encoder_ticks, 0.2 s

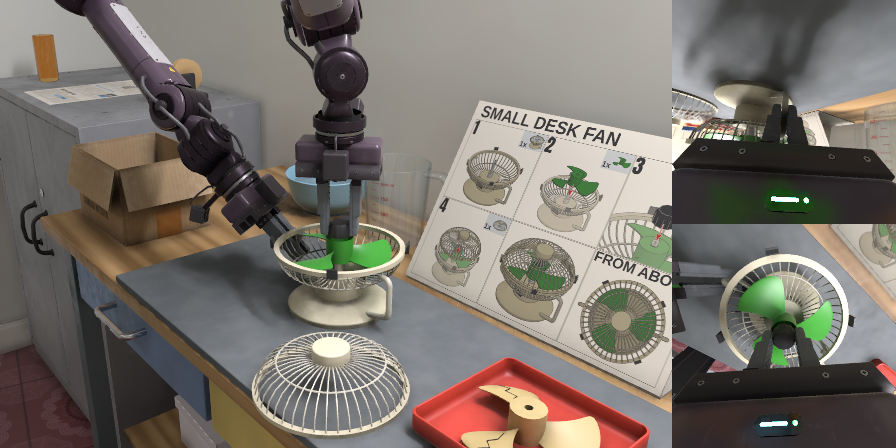R joints 97 6 -120 73 -64 14 -77, 535 -25 135, 0 0 -100, 82 -57 0, 29. L joints 76 45 -123 102 -2 -18 83, 514 72 63, 50 -50 -71, 70 71 -1, 8. Torso joints 769. Base. Camera 141 -818 483, 41 84 -36, 90 -44 0
3150,2116,685,2878,1323,2211,1175,29,2911,2559,653,3205,2027,1842,2993,8,769,0,0,2048

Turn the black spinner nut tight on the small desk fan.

3114,2131,744,2862,1273,2168,1482,0,2910,2558,652,3207,2031,1835,2989,0,768,0,0,2048
